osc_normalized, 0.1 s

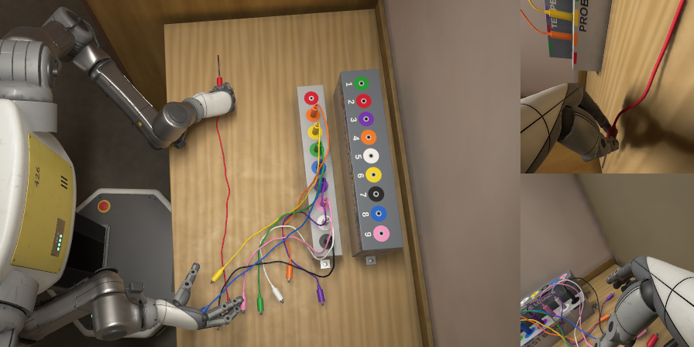R 407 -112 213, 54 67 -50, 78 -63 0, 104, tips 9 -10 133, 25 112 135, 7 113 135, -11 113 131. L 381 415 36, -5 71 -70, -100 -7 0, 1, tips 16 -38 135, 17 -63 136, 7 -47 73, -11 -45 64. Base. Camera 512 -169 1460, -1 24 -97, 100 2 -1

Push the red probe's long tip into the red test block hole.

[0.000, 0.000, 0.000, 0.000, 0.000, 0.000, -1.00, 0.000, 0.000, 0.000, 0.000, 0.000, 0.000, 0.000, 0.000, 0.000, 0.000, 0.000, 0.000, 0.036, -0.005, 0.081, -0.064, -0.032, 0.031, 1.00, 0.000, 0.000, 0.000, 0.000, 0.000, 0.000, 0.000, 0.000, -0.006, 0.000, -0.003, -0.006, 0.000, 0.000, 0.000]
